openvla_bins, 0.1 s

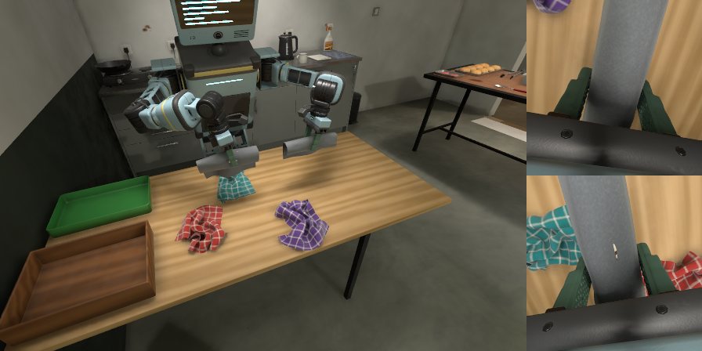R -113 -61 905, 23 75 62, 34 54 -77, 49. L 183 -123 990, -16 83 53, -35 -55 76, 49. Base. Camera 681, -4 -81 -59

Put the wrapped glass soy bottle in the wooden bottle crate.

128 128 128 128 128 128 91 128 128 128 128 128 128 91 128 127 128
